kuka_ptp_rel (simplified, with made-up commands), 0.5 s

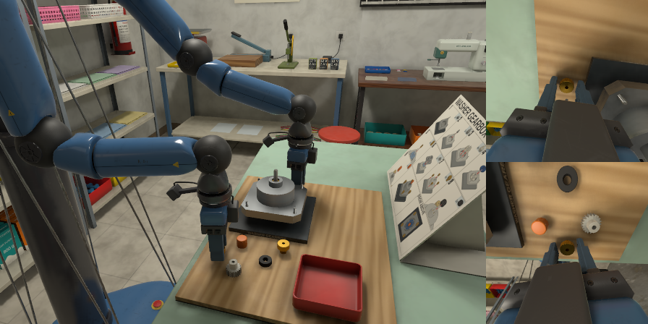R joints -4 0 92 0 -92 0, 435 -189 876, 0 0 -100, 8 -100 0, 38. L joints -12 37 38 0 -74 0, 610 100 876, 0 0 -100, -22 -98 0, 38. Torso joints 825. Base. Camera 577 -752 1367, -13 89 -44, 99 13 -3

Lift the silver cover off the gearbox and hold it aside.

R: PTP_REL {A1 0.02, A2 -0.12, A3 8.47, A4 0.00, A5 -8.34, A6 -0.03}
L: PTP_REL {A1 -0.12, A2 -3.63, A3 14.55, A4 0.00, A5 -10.92, A6 0.12}
L: GRIP(52.2)
